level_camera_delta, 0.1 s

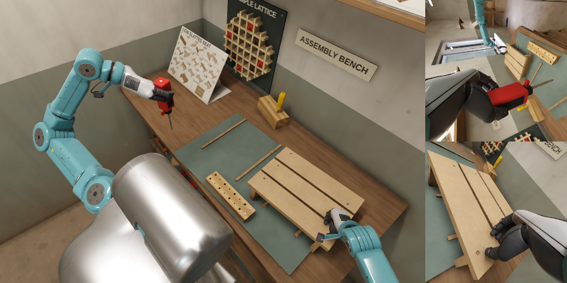R 392 834 312, 0 100 0, 32 0 95, 29, tips 14 25 125, 24 68 126, 6 69 125. L -162 507 635, 50 61 62, -78 0 63, 36, tips 15 -21 124, 24 -72 126, 6 -71 125. Base. Camera 959, 0 77 64, 100 0 0

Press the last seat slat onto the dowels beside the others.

R500518499500500500485t503506499i501501500m500499500 L503500501500500500485t504464487i498521494m499518493 B500500500
